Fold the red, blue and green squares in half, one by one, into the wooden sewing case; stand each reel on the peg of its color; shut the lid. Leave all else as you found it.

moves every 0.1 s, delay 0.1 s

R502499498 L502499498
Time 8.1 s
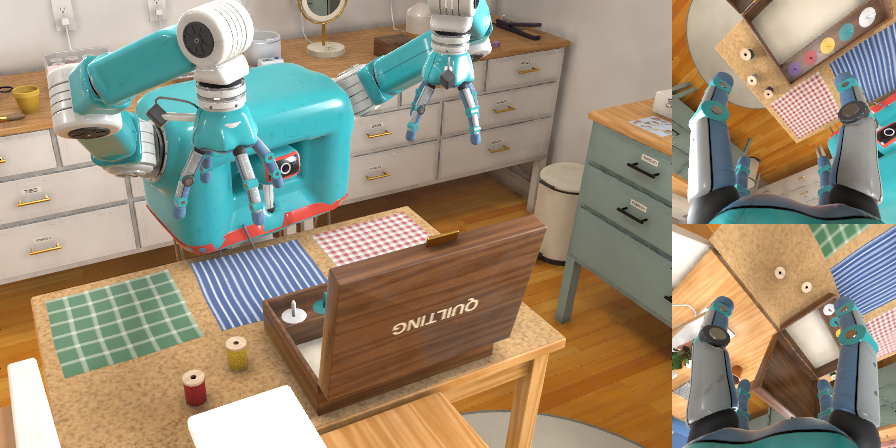C530 R466608450500600500581500559126t500427623i572500623m500572623r428500623e414589480 L546611521500600500420500440126t500573623i573500623m500427623r427500623e564592580

L502499498 B495500497
B482500491
R501497500 B467501482
B456501471
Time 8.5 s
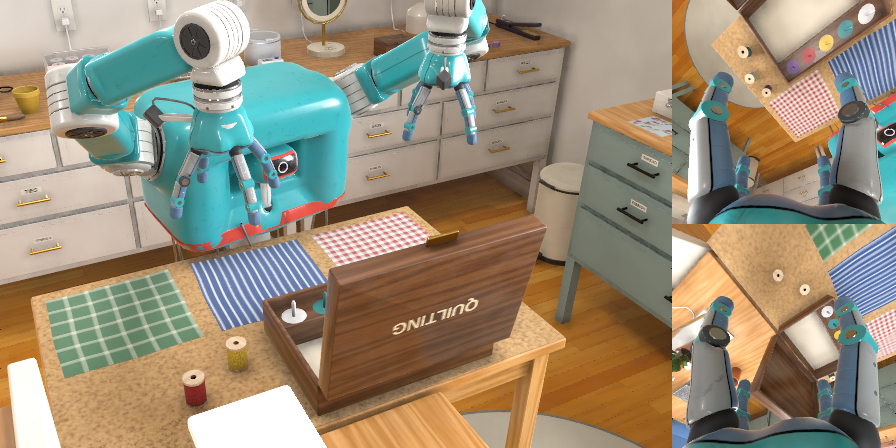C530 R463609453499600501581500559126t500427623i572500623m500572623r428500623e412589482 L543611524500600501420500440126t500573623i573500623m500427623r427500623e562592583

R500497501 L499498500 B453502466
B460503473
B472501488
L500494510
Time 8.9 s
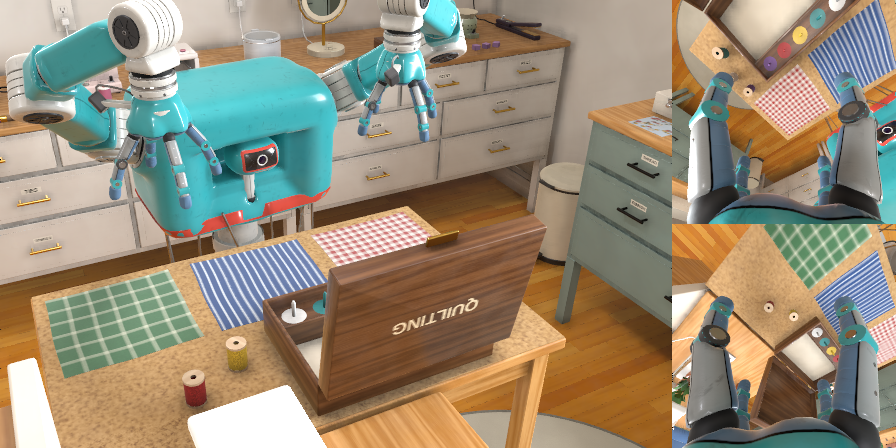C530 R440609467500600501585500552126t500427623i572500623m500572623r428500623e389588502 L526611531500600500415501448126t500573623i573500623m500427623r427500623e551591590

R504502496
hold
hold
hold
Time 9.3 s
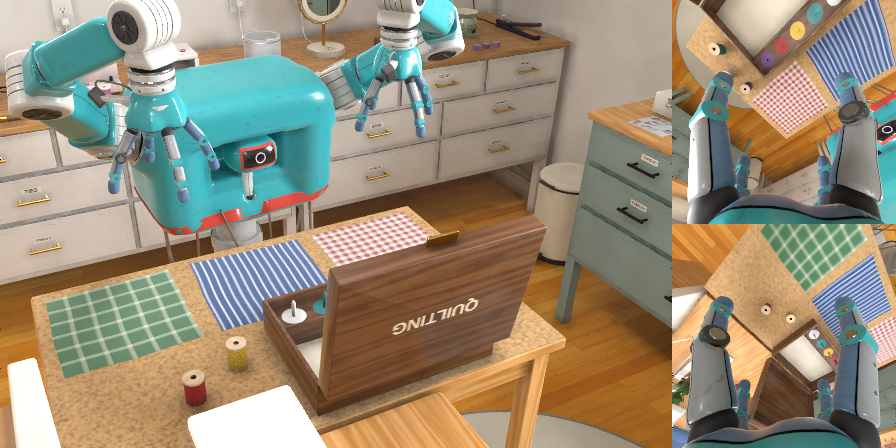C530 R440609468499600501585500552126t500427623i572500623m500572623r428500623e387588505 L526611533500600501415500447126t500573623i573500623m500427623r427500623e549591593

hold
hold
hold
hold
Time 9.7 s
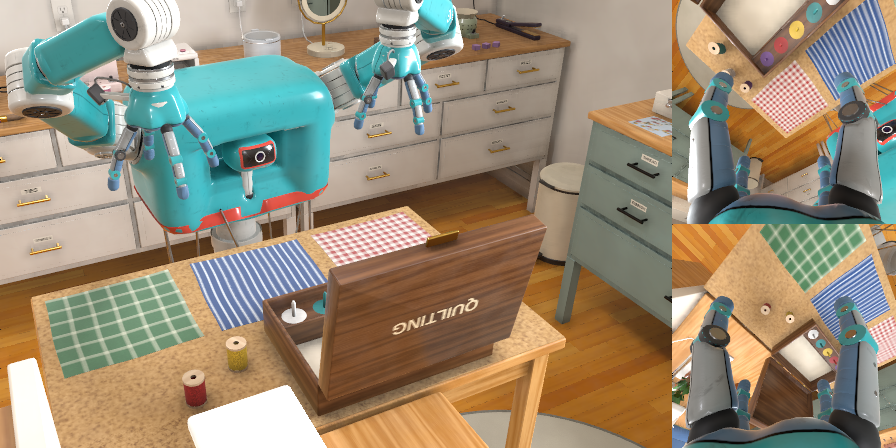C530 R440609468500600501585500552126t500427623i572500623m500572623r428500623e387588505 L526611533500600500415500447126t500573623i573500623m500427623r427500623e549591593

hold
hold
Li504500498r496500498
Li512500494r488500494
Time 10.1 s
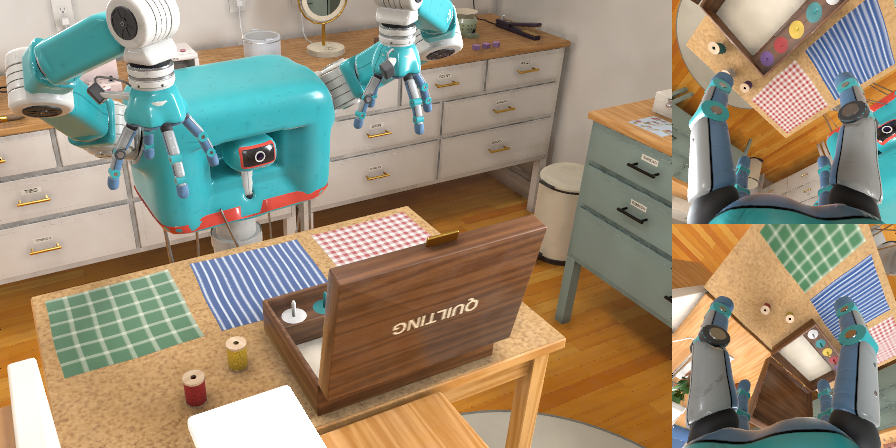C530 R440608469500600501585500552126t500427623i572500623m500572623r428500623e387588505 L526611533500600500415500447126t500573623i573500623m500427623r427500623e549591593

Li515500492r485500492
Li513500492r487500492
Li511500492r489500492
Li510500492r490500492
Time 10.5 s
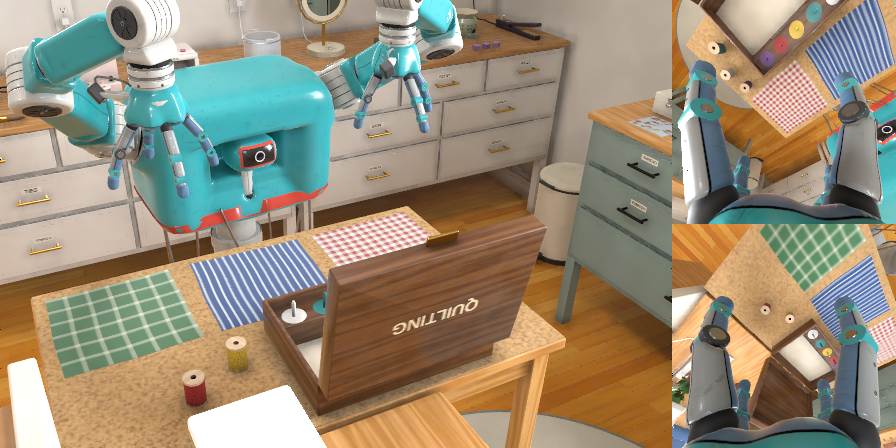C530 R440608469500600501585500552126t500427623i572500623m500572623r428500623e387588505 L526611533500600500415500447126t500573623i587500615m500427623r413500615e549591593

Li507500495r493500495
Li504500497r496500497
hold
Ri505500498r495500498
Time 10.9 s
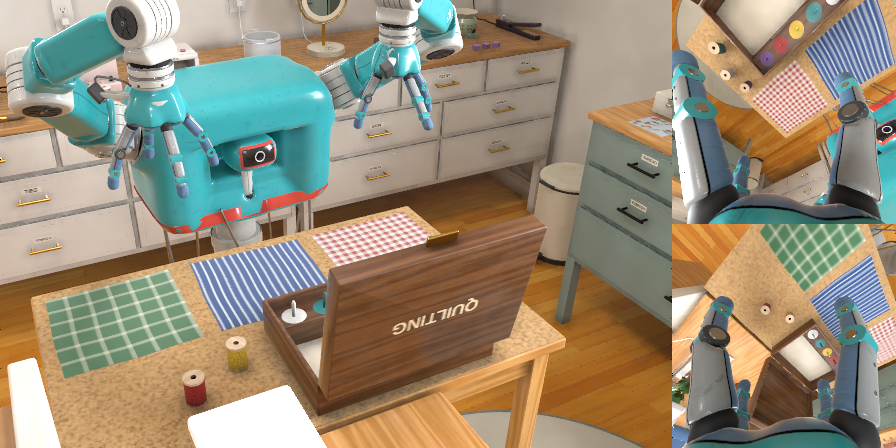C530 R440608469500600501585500552126t500427623i572500623m500572623r428500623e387588505 L526611533500600500415500447126t500573623i596500608m500427623r404500608e549591593

Ri512500494r488500494 Li501500499r499500499
Ri517500491r483500491
Ri512500493r488500493
Ri510500493r490500493
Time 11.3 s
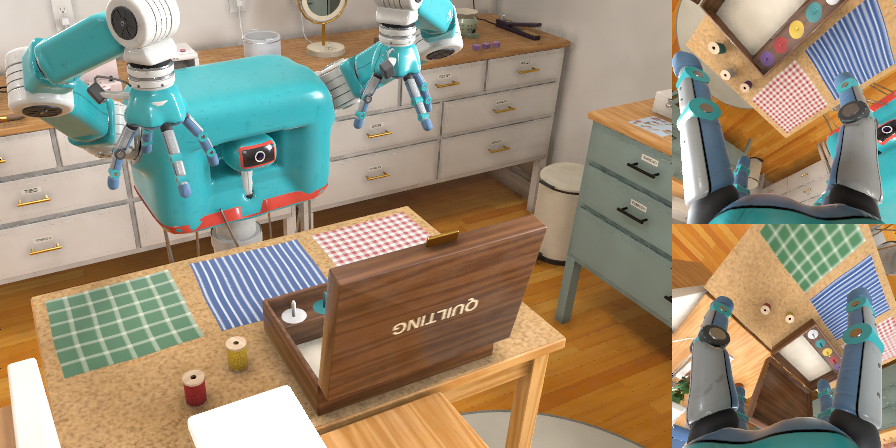C530 R440608469500600501585500552126t500427623i586500617m500572623r414500617e387588505 L526611533500600500415500447126t500573623i595500610m500427623r405500610e549591593

Ri505500496r495500496
Ri506500495r494500495
Ri504500497r496500497
R501500503500499500500t500505500i505500495m500495500r495500495 L500500502500499500500t500495500i501500499m500505500
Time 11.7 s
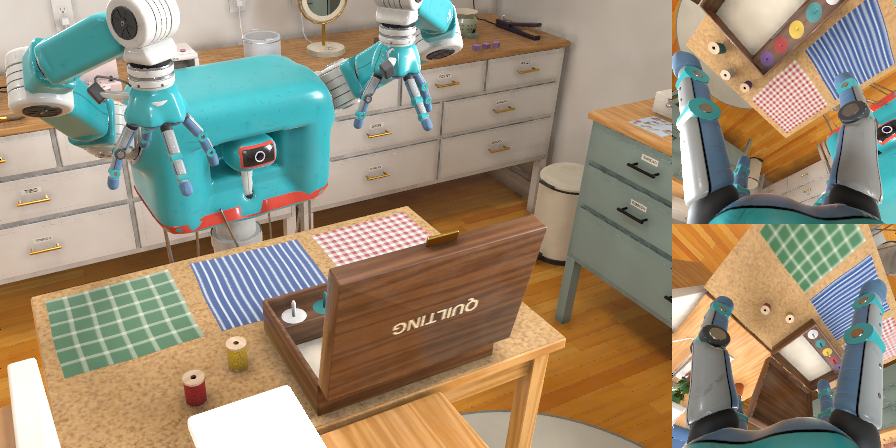C530 R440608469500600501585500552126t500427623i592500613m500572623r408500613e387588505 L526611533500600500415500447126t500573623i595500610m500427623r405500610e549591593

R507506511500495500500t500512500i504500496m500488500e496497502 L503506506500495500500t500488500m500512500e508499508
R514513520500491500500t500512500m500489500r497500497e494493505 L506513512500491500500t500488500m500512500e514497517
R521520530499487500500t500510499m500490499e494494505 L510519517500487500500t500490500m500511500r499500499e518496525
R526525537500483500500t500507500m500490500e498499501 L512524520500484500500t500493500m500511500e520499527
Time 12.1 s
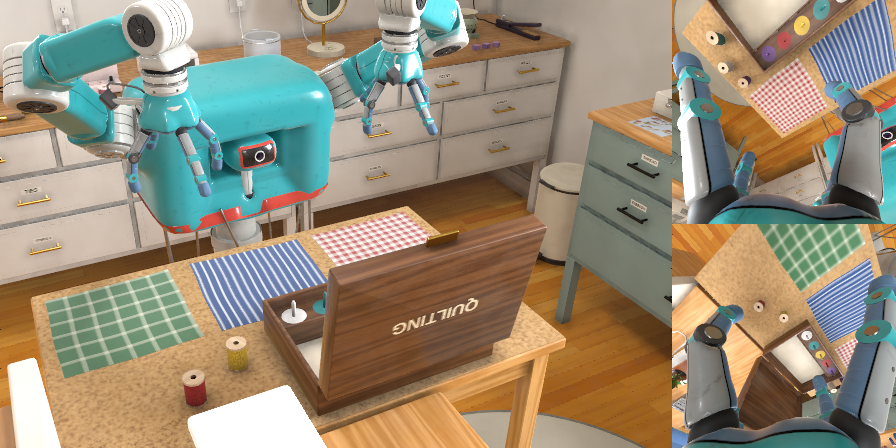C530 R444613474499600501580500560108t500439623i595500609m500561624r404500609e385586506 L528615536500600500420500440108t500561623i594500610m500439624r405500610e552590596

R527528539500482500500t500505500m500489500 L512527521500482500500t500495500m500511500
R528528539500482499500t500505500m500488500 L512528522500482500500t500495500m500511500
R528528539501482499500t500506500m500489500 L512526522500482500500t500494500m500511500
R528528539501482500500t500507500m500496500 L512526522500482500500t500493500m500504500
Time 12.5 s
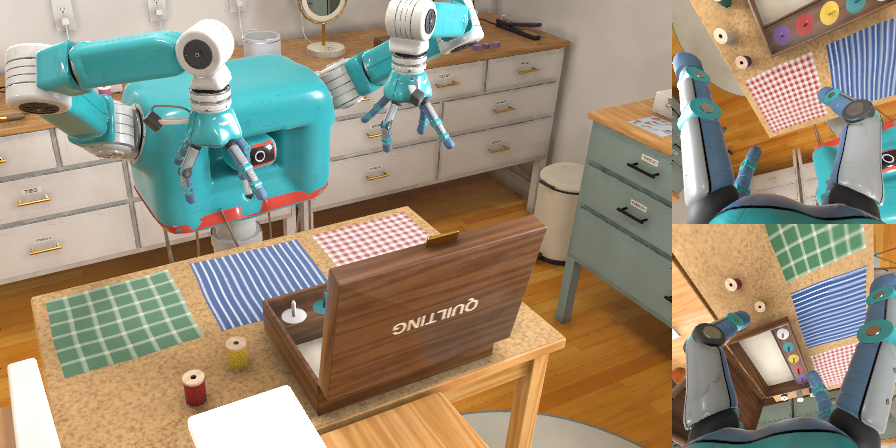C530 R456625491500600500561500579088t500447623i596500608m500548623r404500608e386587505 L533627545500600500439501421088t500553624i594500610m500452623r406500610e561592607

R528528539500482500500t500508500m500495500 L513527521500482500500t500492500m500505500
R528528539500482499500t500508500 L513527521500482501500t500492500
R528528539500482499500t500499500m500494499 L512526522500483500500t500501500m500506499
R528528539500482500500t500509499i498500502m500480496r503500503 L512526522500483500500t500491498i499500500m500520496r501500500
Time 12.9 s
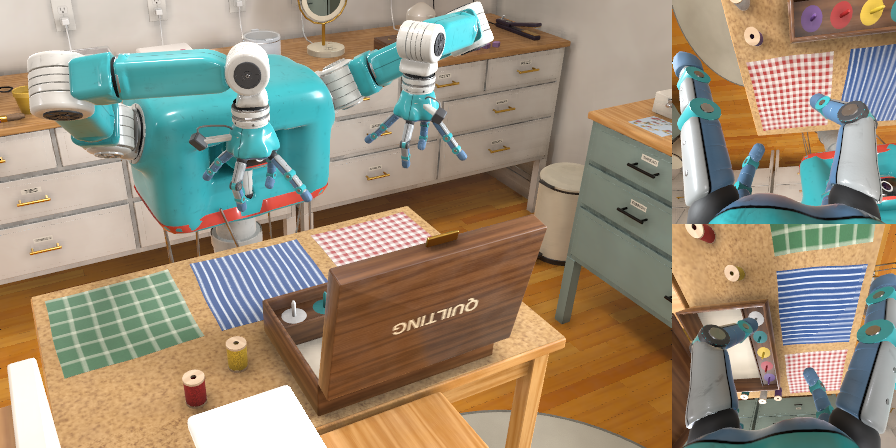C530 R468638507500600500538500592073t500456623i596500608m500542623r404500608e395589504 L539639554500600500462500407073t500544624i594500610m500457623r406500610e568596618

R528528539500482500500t500504499i500500501m500495499r500500501 L512526521500482500500t500496499i502500498m500505499r498500498
R528528539500482499500t500513498i498500502m500489498r503500503 L513527521500482500500t500487498i500500499m500511498r500500499
R528528539500482499500t500498501i501500499m500510502r499500499e535508507 L512527522500482500500t500502501i502500498m500490502r498500498
R527527539500482500500t500496501e537509510 L512526522500482500500
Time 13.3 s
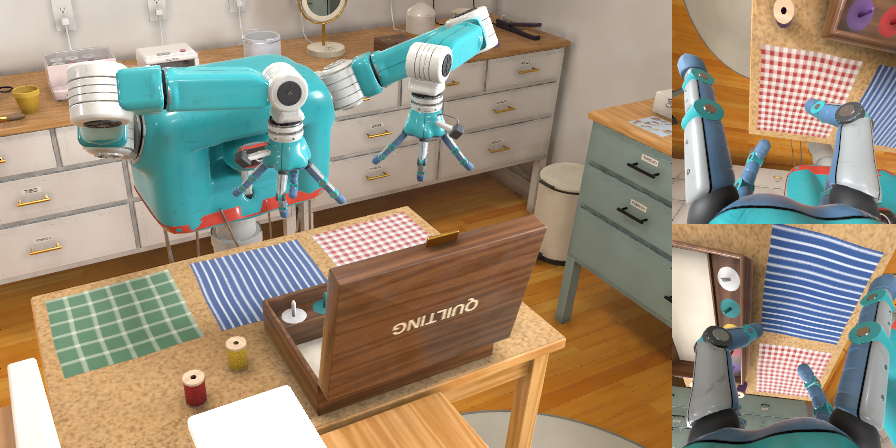C530 R480651524500600500512500599053t500464622i595500610m500531621r406500610e409593505 L544652563500600500488500401053t500536622i592500612m500469622r408500612e573600628

R528527539500482500500e538513511 L512526521500482500500i505500496r498500498
R528529538501482499500t500498500e538516512 L512527521500483500500t500502500m500495500r498500498
R527531537501483499500m500502500 L510529520500484500500
R526533534500485499500i503500497 L507532517500485500500
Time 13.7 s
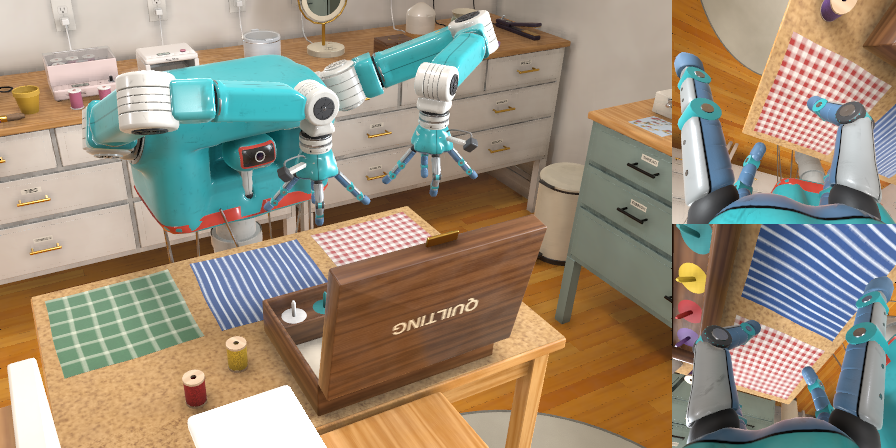C530 R492664540500600500485500599069t500458623i594500611m500541623r405500610e426598510 L549664572500600500515500401069t500541623i595500610m500459623r410500614e576605638

R524538528500489499500 L501537510500489500500r496500497
R520540521500493500500 L496540504500493500500
R514535513i502500498 L493535500
R508525507 L493525499500499500500r497500497
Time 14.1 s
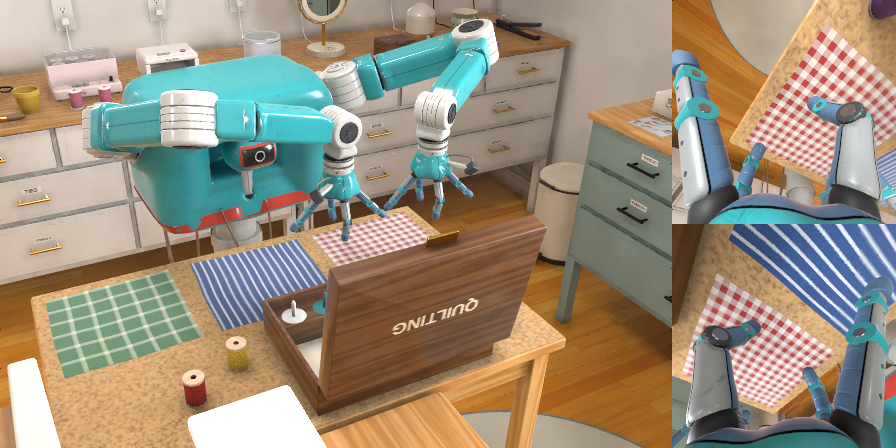C530 R502681551499600500470500595069t500458623i594500611m500541623r405500610e440607517 L549681576500600500529501404070t500541623i596500609m500458623r408500612e578610640

R503512503500500499500 L495512499r497500497
Ri502500498 Lr497500497
hold
hold
R500499500i502500498
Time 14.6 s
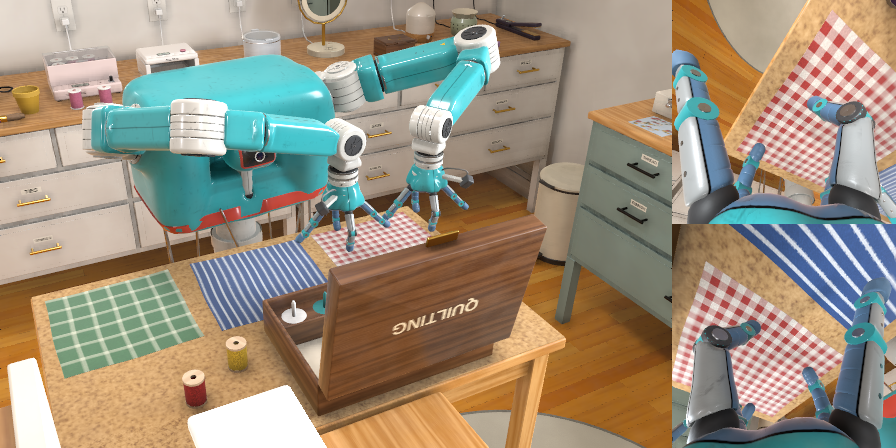C530 R503686552500600500470500595069t500458623i593500612m500541623r405500610e443612518 L548686575500600500530500404070t500541623i596500609m500458623r407500612e579613637

hold
Ri502500498 L499498501
Ri504500496r498500498 L499497501
hold
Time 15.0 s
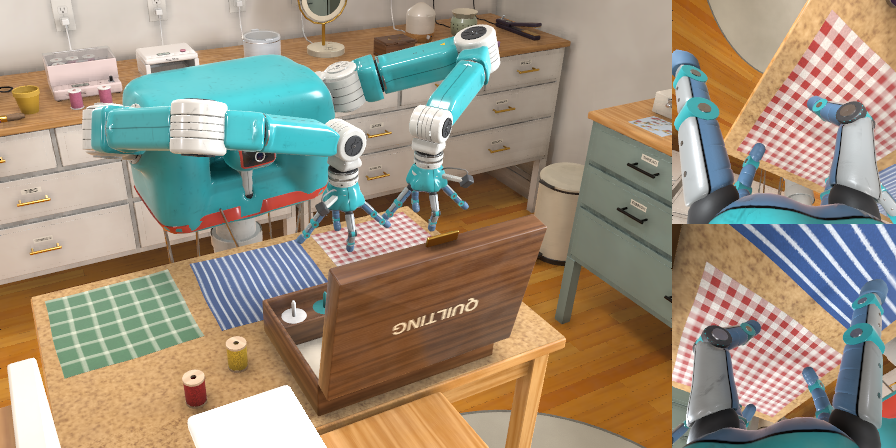C530 R504686552500600500470500595069t500458623i591500613m500541623r405500610e443612518 L548686575500600500530500404070t500541623i596500609m500458623r407500611e579613637

L500498501
hold
hold
R499504500 L500504501
R499512499 L500511501
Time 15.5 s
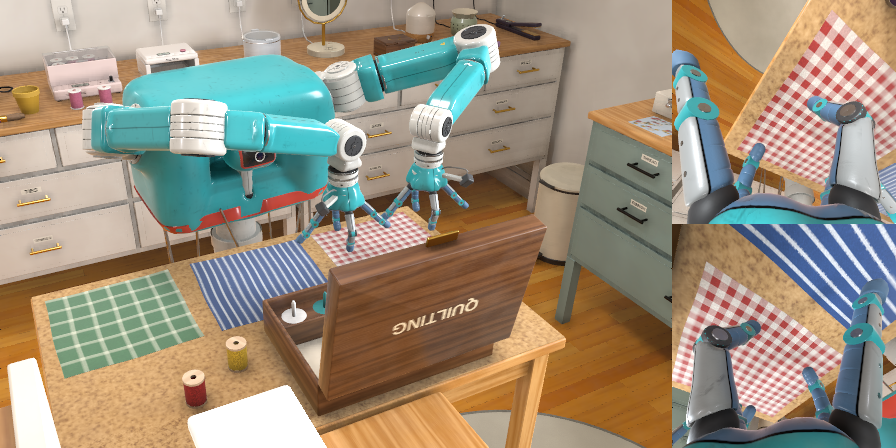C530 R504686552500600500470500595069t500458623i592500612m500541623r406500610e443612518 L548685575500600500530500404070t500541623i596500609m500458623r407500611e579613638

R500519498 L499518502
R500522497 L499521502
R499519498r497500497 L499519502e501507494
R500513499 L499514502e501503497
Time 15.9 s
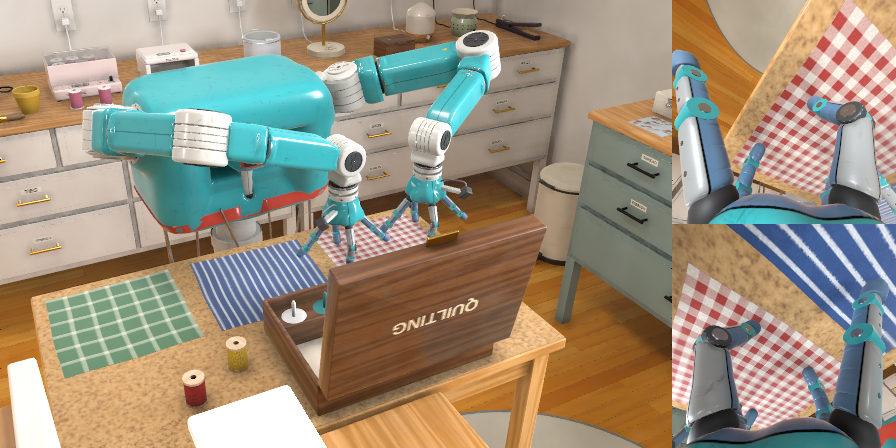C530 R503695551500600500470500595069t500458623i592500612m500541623r406500610e444616518 L548694576500600501530501404070t500541623i596500609m500458623r407500611e580616636

R500507500 L500508501
hold
Rr498500498
hold
Rt500501500m500499500 Lt500499500
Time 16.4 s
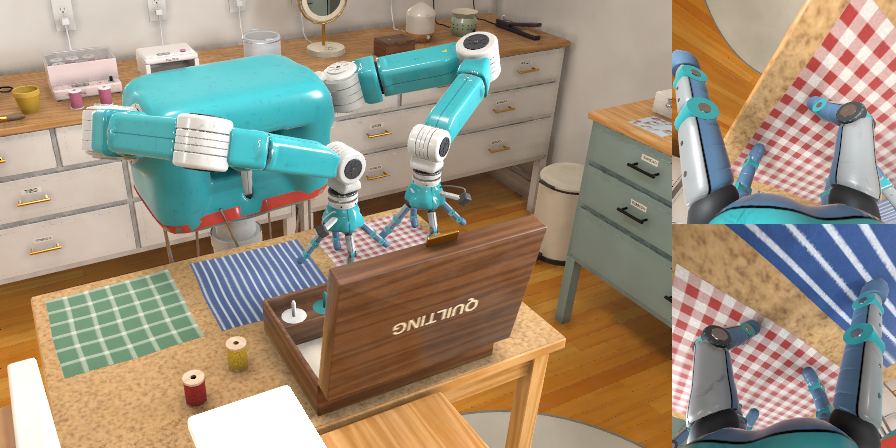C530 R504697551500600500470500595070t500458623i592500612m500541623r406500610e445618518 L548696576500600500530500404070t500541623i596500609m500458623r407500611e580617635

Rt500505500m500495500 L500501501t500495500m500505500
hold
L500500501500499500500
Rt500505500 Lt500499500
Rt500505500 Lt500501500m500505500
Rt500505500m500499500
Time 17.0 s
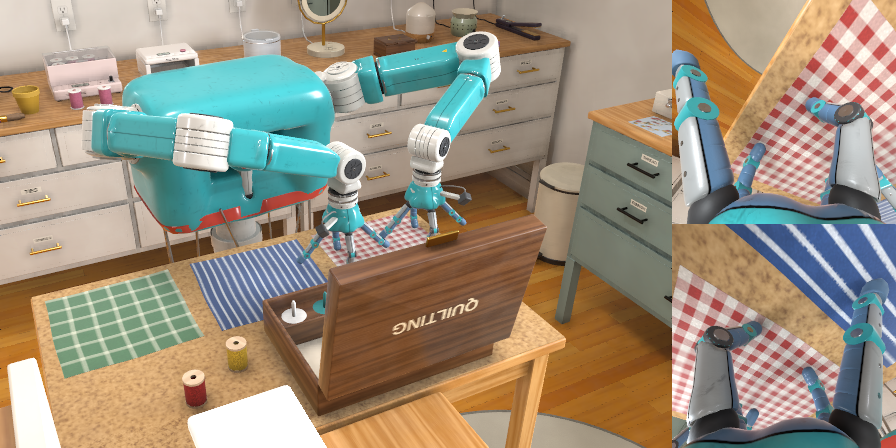C530 R504697550500600500470500595067t500460623i592500612m500541623r406500610e445618518 L548696576500600500530500405067t500540623i596500609m500459623r407500611e580617635

Rt500506500
Lm500505500
Rt500505498m500493499r498500498
Rt500510497i502500499m500485497r501500500
Rt500514496i499500501m500478495r503500503 Lm500501500
Rt500512497i496500503m500480495r505500504 Lt500494499i499500500m500508499r498500498
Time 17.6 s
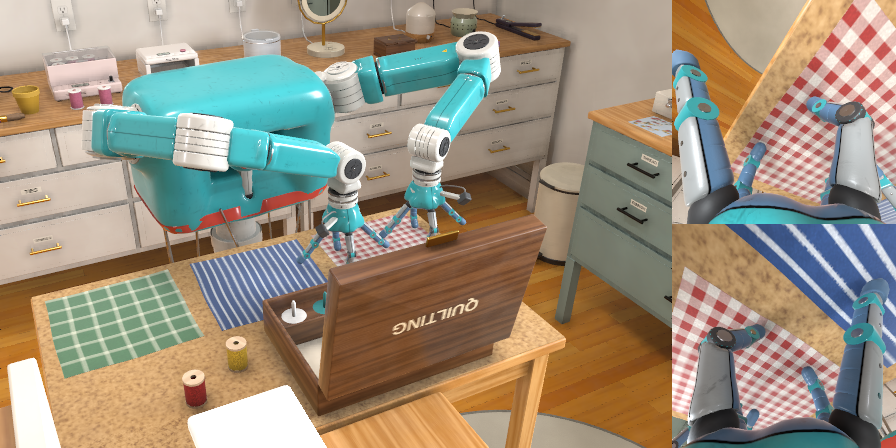C530 R504697551500600500470500595058t500466622i592500612m500538622r407500611e445618518 L548696576500600500530500405067t500541623i596500609m500460623r407500611e580617635

Rt500510498i494500504m500486497r505500503 Lt500489498i497500502m500515497r501500500
Rt500508498i495500504m500491498r504500503 Lt500486497i495500505m500521495r503500503
Rt500496504i507500494m500506505r492500493 Lt500487497i495500504m500518495r504500503
Rt500497504m500505505 Lt500488497i495500503m500514496r504500503
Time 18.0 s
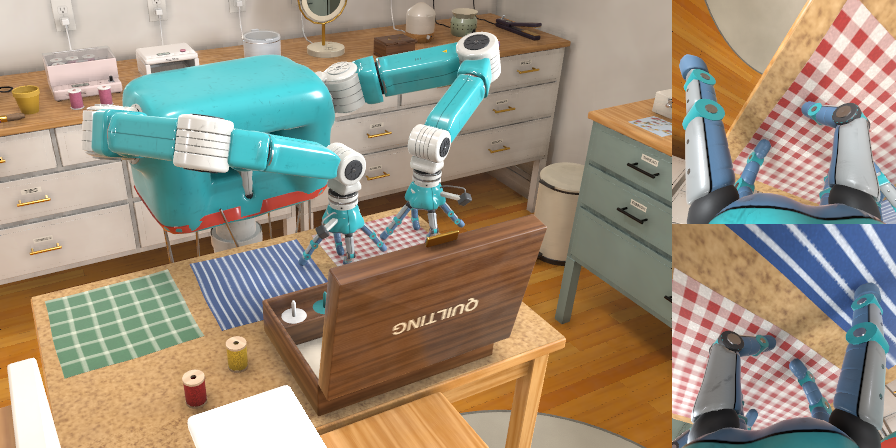C530 R504698550500600500470500595023t500480619i588500616m500517618r413500616e445618518 L548697576500600500530500405046t500532622i591500613m500472621r410500614e580617635

Rt500498503i507500494m500503504 Lt500491498i495500503m500509498
Rt500501502m500499502 Lt500502503i508500493m500495505r492500493
Rt500503501m500497501 Lt500503504m500494506
Rt500504501m500496501 Lt500502504m500496505
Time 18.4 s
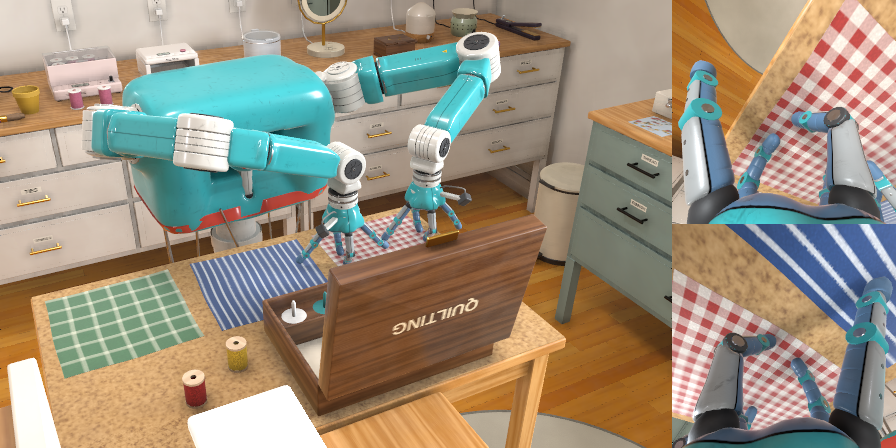C530 R504697551500600500470500595028t500479622i594500611m500521623r408500612e445618518 L548697576500600500530500405024t500521620i587500615m500484619r412500615e580617635

Rt500505500m500495500 Lt500498502m500501502
Rt500506500m500494500 Lt500496501m500503501
Rt500506500m500498500 Lt500495500m500504500
Rt500505500m500499499 Lt500494500m500505500
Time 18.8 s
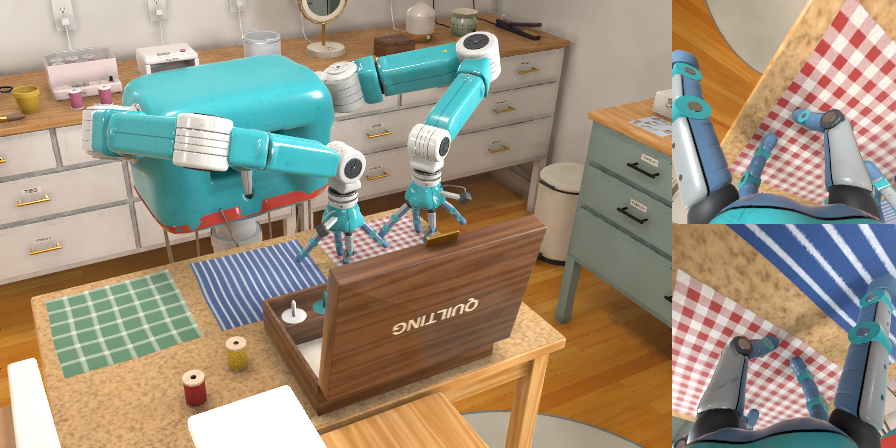C530 R503697551500600500470500595021t500484623i595500609m500519624r407500612e445618518 L548696576500600500530500405028t500521623i596500609m500480623r404500609e580617635

Rt500506500 Lt500494500m500506500
Rt500506499 Lt500494500m500501500
Lt500494499m500501499
Rt500505497i500500499m500492497r497500497 Lt500493499
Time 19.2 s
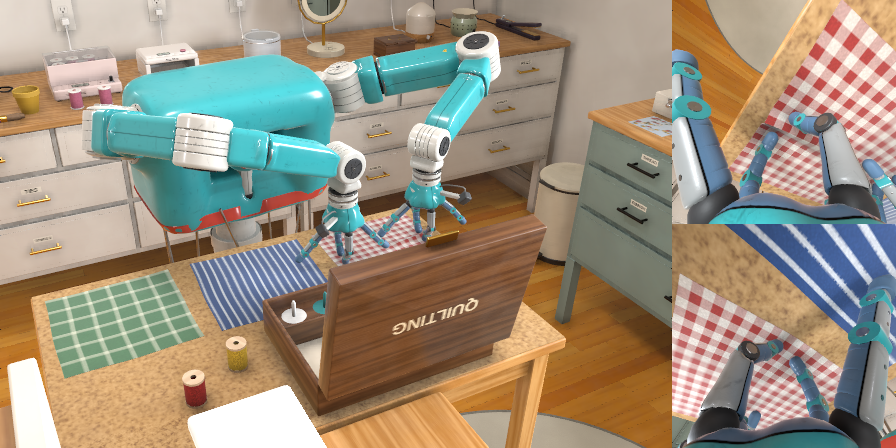C530 R504697550500600500470500595015t500490624i595500609m500518623r407500612e445618518 L548696576500600500530501405021t500516624i596500608m500481624r404500608e580617635

Rt500509495i498500502m500486494r499500500 Lt500493499
Rt500499500i501500499m500497501r496500497 Lt500497499
Rm500500503 L500501502500500500500t500494496i499500501m500510496r501500501
Rm500501503 Lt500490494i497500503m500516493r504500503
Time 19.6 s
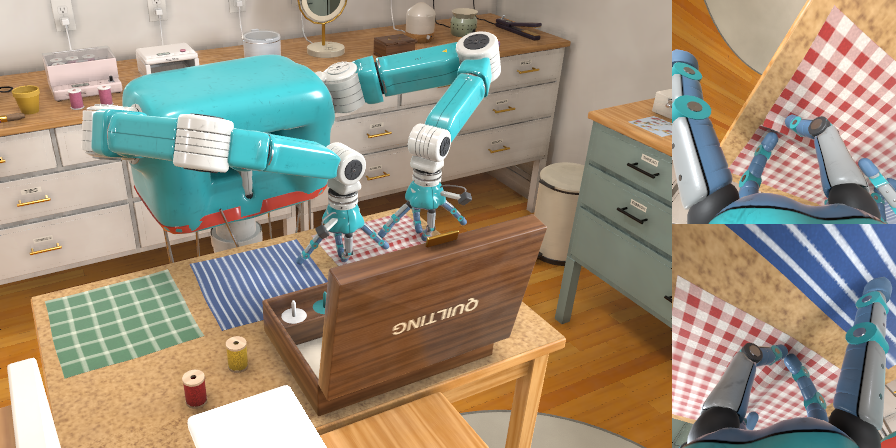C530 R504698550500600500470500595000t500496621i593500611m500509620r407500611e445618518 L548696575500600500530500405016t500511624i596500608m500481623r404500608e580617635

Rm500499502 Lt500488493i495500504m500519490r505500504
Rm500498501 Lt500493496i495500504m500512494r505500504
Rm500497501 Lt500494497i495500504r505500504
Rm500497501 Li495500504r505500504
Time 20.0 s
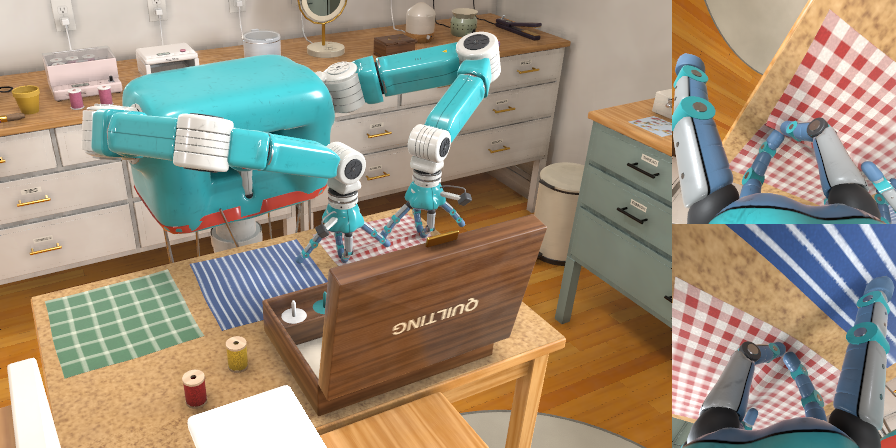C530 R503697551500600500470500595002t500492622i594500611m500508622r404500609e445618518 L548697576500600500530500405000t500504620i592500612m500491619r408500612e580617635

Rm500496501 Li494500504m500510494r506500504
Rt500501500m500498499 Lt500493496i494500504r506500504
Rt500507497i501500499m500490494r502500502 Li494500504m500511494r506500503
Rt500512494i498500502m500484489r505500504 Li494500503r506500503
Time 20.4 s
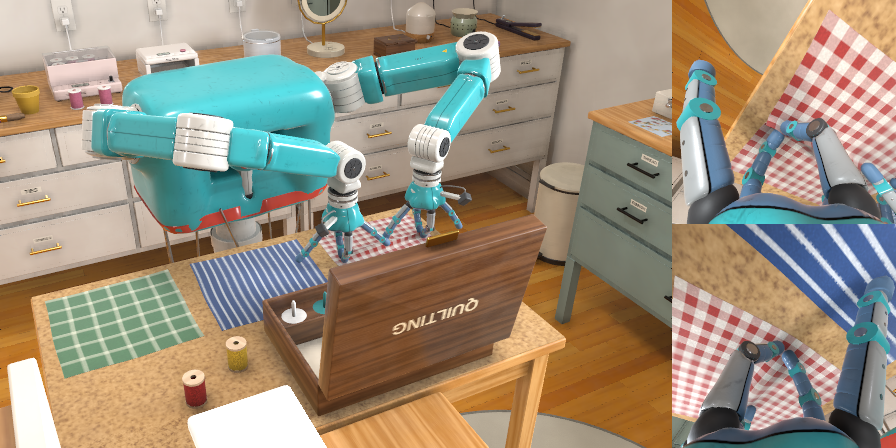C530 R503697551500600500470500595002t500491623i594500610m500506624r404500609e445618518 L548696576500600500530500405000t500504620i586500616m500491620r415500616e580617635

Rt500511493i495500504m500484489 Li494500503r506500503
Rt500510494i494500505r505500504 L499499501i495500503
R499499501i494500504r505500504 Li495500502r503500502
R500492501i495500503r505500504 L499491500r503500502
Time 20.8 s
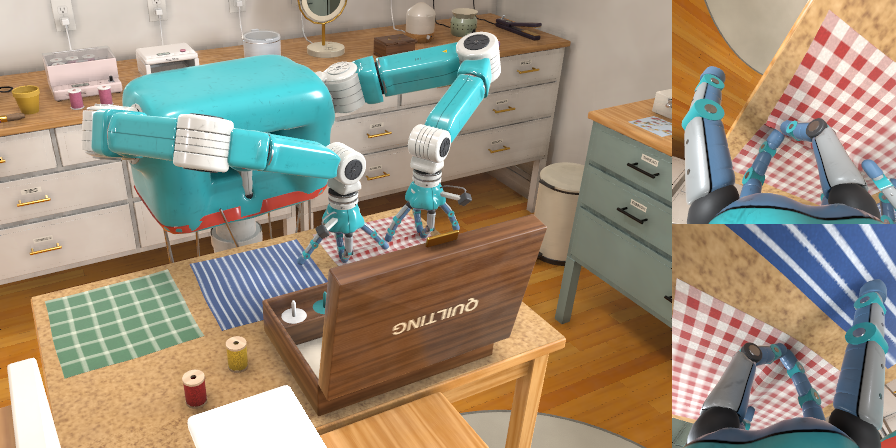C530 R504697550500600500470500595000t500495622i590500614m500503621r409500613e445618518 L548697576500600500530500405000t500504620i579500620m500491620r421500620e580617635

R500482500i496500503r506500504 L499481499r503500502
R500470499i494500503r505500503 L500468499
R500460500i495500503r504500502 L500459500
R500455501i497500501r504500502 L499455500
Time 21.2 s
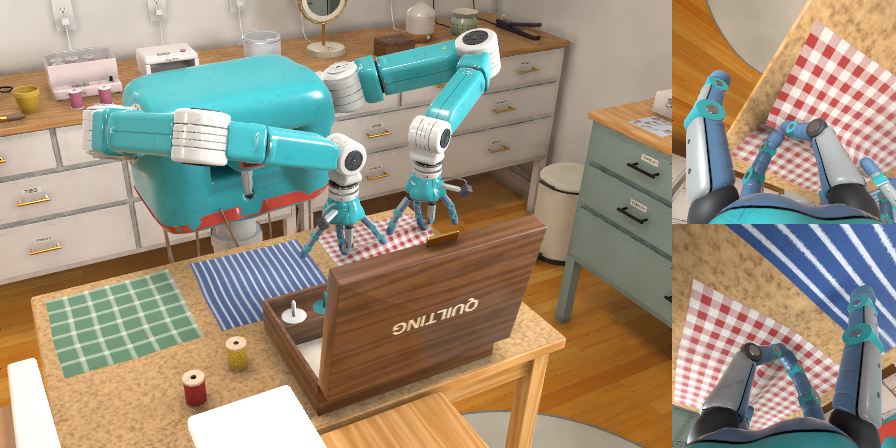C530 R504691550500600500470500595000t500495622i584500618m500503621r415500618e444615518 L548689576500600500530500405000t500504620i575500622m500491620r424500622e580614637

R500453501t500506497i495500503m500491495r506500503 L499454500
R500453501t500500499i496500502m500499500r506500503 L499453500e494482508
R500453501t500500499i499500500m500499499r502500501 L499453500
R500453500t500500499i503500498m500499499r497500498 L499453499
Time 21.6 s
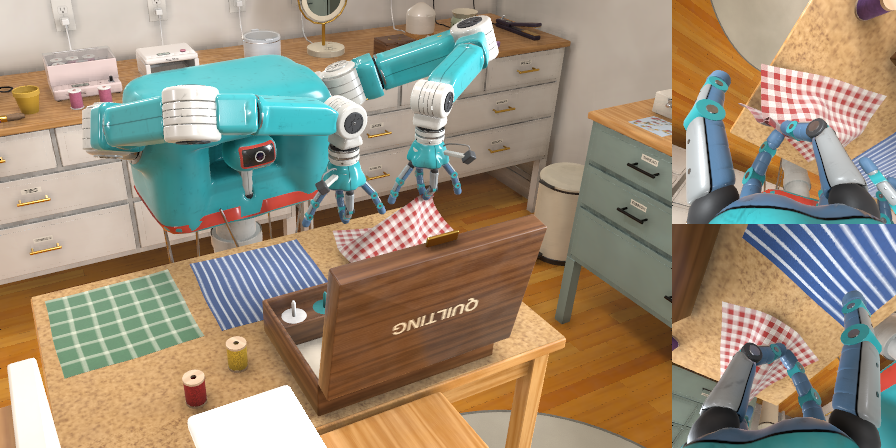C530 R504671550500600500470500595000t500494622i578500621m500503622r421500620e440605519 L548670575500600500530500405000t500504620i575500622m500491620r425500622e577607641

R500454497i506500496r494500497 L499454497500500499500
R498458488499500500500i506500497r494500497 L498458489
R495463478498500500500t500501502i516500489m500500502r485500489 L495463478499501499500
R494475468497500499500 L494474467498501499500
